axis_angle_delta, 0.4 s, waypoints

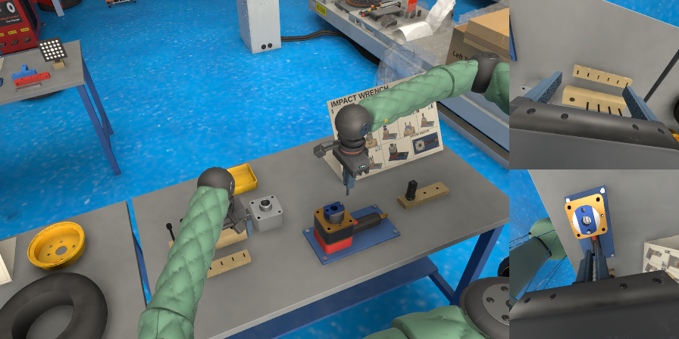R 598 90 229, -1 -1 -100, 98 -19 0, 6. L 662 448 172, 0 0 -100, 16 99 0, 110. Camera 3 675 1035, 66 -33 -67, -52 -85 -9

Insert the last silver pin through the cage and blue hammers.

right position: 0.7 6.6 -1.6; rotation: 0.73 -0.67 0.09 0.4; gripper: 0.0
left position: 0.0 0.0 0.0
